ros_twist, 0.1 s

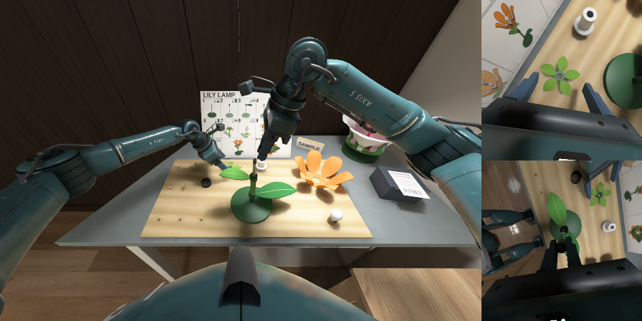R 431 -54 257, 2 26 -97, 100 -6 0, 17. L 598 66 67, 17 -50 -85, -95 -31 0, 86. Base. Head 0 42. Camera 113 0 514, 74 0 -67, 0 -100 0

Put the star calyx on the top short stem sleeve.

right_twist: {linear: {x: 0.017, y: 0.030, z: 0.000}, angular: {x: 0.00, y: 0.00, z: 0.00}}
right_gripper: {position: 0.010}
left_twist: {linear: {x: 0.000, y: 0.000, z: 0.000}, angular: {x: 0.00, y: 0.00, z: 0.00}}
left_gripper: {position: 0.086}
cmd_vel: {linear: {x: 0.000, y: 0.000}, angular: {z: 0.00}}
head: {pan: 0.00, tilt: 0.00}
